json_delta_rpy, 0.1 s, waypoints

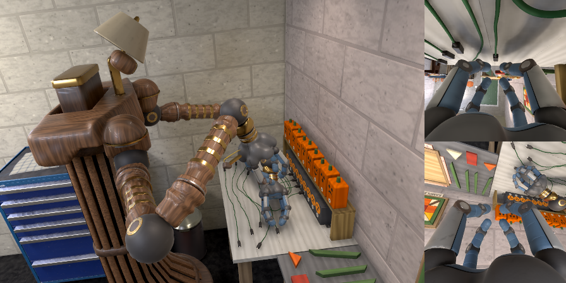R 571 -353 411, 42 11 -90, 44 84 31, 35, tips 0 -28 179, 27 0 178, 0 27 178, -27 0 178. L 626 -191 54, -6 -76 -65, 71 42 -56, 35, tips 0 27 179, 28 0 179, 0 -27 179, -28 0 179. Base. Camera 364 -1204 986, 2 90 -44, 99 -7 -10

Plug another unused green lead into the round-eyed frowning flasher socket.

{"right": {"position": {"x": 0.4, "y": -0.3, "z": -0.2}, "rotation": {"roll": -0.2, "pitch": 0.5, "yaw": -0.1}, "thumb": {"thumb_x": 0.0, "thumb_y": 0.2, "thumb_z": -0.1}, "index": {"index_x": 0.4, "index_y": 0.0, "index_z": 0.2}, "middle": {"middle_x": 0.0, "middle_y": 0.4, "middle_z": 0.2}, "ring": {"ring_x": -0.4, "ring_y": 0.0, "ring_z": 0.2}}, "left": {"position": {"x": 0.0, "y": -5.4, "z": -21.3}, "rotation": {"roll": 0.1, "pitch": 0.0, "yaw": -0.3}, "thumb": {"thumb_x": 0.0, "thumb_y": 0.3, "thumb_z": 0.2}, "index": {"index_x": -0.1, "index_y": 0.0, "index_z": 0.0}, "middle": {"middle_x": 0.0, "middle_y": 0.3, "middle_z": -0.1}, "ring": {"ring_x": -0.5, "ring_y": 0.3, "ring_z": 0.2}}, "base": {"forward": 0.0, "left": 0.1, "turn_left": 0.0}}
